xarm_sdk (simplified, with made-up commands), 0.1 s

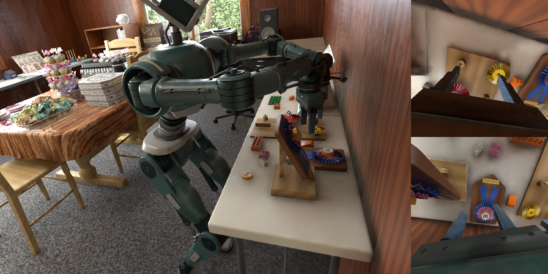R 478 38 157, -1 0 -100, -52 85 0, 60. L 473 320 92, 1 1 -100, 22 -98 0, 84. Base. Camera 623 -790 560, -50 74 -45, 86 50 -13
right.set_servo_cartesian([478.1, 37.9, 157.4, -180.0, -0.4, -148.7])
right.set_gripper_position(466)
left.set_servo_cartesian([473.4, 320.1, 92.4, -179.8, -0.4, 12.7])
left.set_gripper_position(650)
base.move(0.0, 0.0, 0.0)

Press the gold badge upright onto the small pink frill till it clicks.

finish()
